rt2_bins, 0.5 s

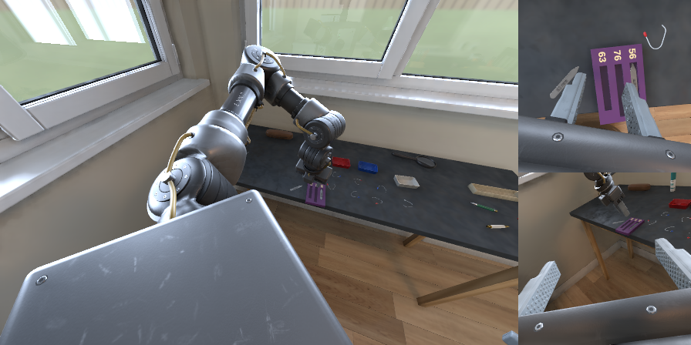R 472 -72 989, -14 97 -22, 99 13 -4, 110. L 472 397 829, 34 19 -92, 49 -87 0, 43. Camera 86 74 1329, 31 64 -70, 90 -43 0

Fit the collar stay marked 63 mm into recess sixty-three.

0 128 128 128 128 128 128 0 106 151 120 127 131 62 142
